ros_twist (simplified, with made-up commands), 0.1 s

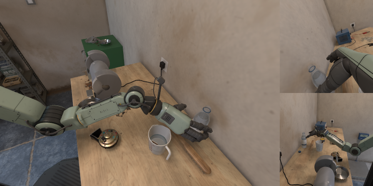R 414 -755 1082, 61 -61 -50, -71 -71 0, 115, tips 19 -13 148, 27 125 149, 5 125 150, -16 126 145. Camera 50 -651 1513, 68 25 -69, 35 -94 0

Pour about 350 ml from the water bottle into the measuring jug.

twist: {linear: {x: -0.003, y: 0.009, z: -0.102}, angular: {x: 0.00, y: 0.00, z: 0.00}}
gripper: {position: 0.115}
thumb: {thumb_x: 0.000, thumb_y: 0.000, thumb_z: 0.000}
index: {index_x: 0.000, index_y: 0.000, index_z: 0.000}
middle: {middle_x: 0.000, middle_y: 0.000, middle_z: 0.000}
ring: {ring_x: 0.000, ring_y: 0.000, ring_z: 0.000}
